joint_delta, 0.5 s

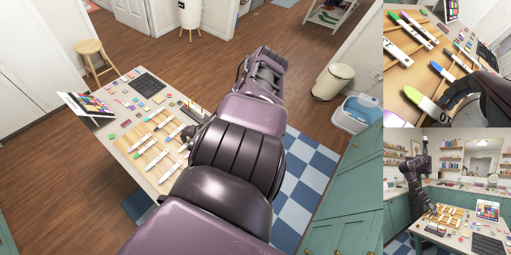R joints -3 82 -68 104 -36 -35 136, 263 -404 22, 4 4 -100, 96 -29 2, 27, tips 13 20 105, 20 59 105, 5 59 106, -9 34 55, -18 33 50. Torso joints 818. Base. Head -64 56. Camera 81 -66 707, 24 -50 -83, -90 -44 0

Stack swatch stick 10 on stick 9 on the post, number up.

R499488501485494503502489t500506500i500495500m500494500r500499499l500500500 B500500500 E500500
